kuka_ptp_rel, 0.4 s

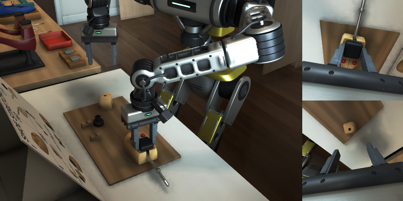R joints 123 37 -116 119 -69 74 32, 360 -126 926, 0 0 -100, 66 -75 0, 66. L joints 98 36 -111 90 98 -73 -62, 485 176 821, 0 -2 -100, 92 -39 0, 39. Torso joints 326. Base. Camera 1030 693 1418, -63 -57 -53, -67 74 0

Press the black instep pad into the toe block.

R: PTP_REL {A1 0.22, A2 0.04, A3 0.18, A4 -0.03, A5 0.27, A6 0.24, A7 -0.06}
L: PTP_REL {A1 1.77, A2 -0.28, A3 -1.89, A4 0.08, A5 1.56, A6 0.79, A7 -0.35}
L: GRIP(28.8)
SET_torso({t1 -2.0})
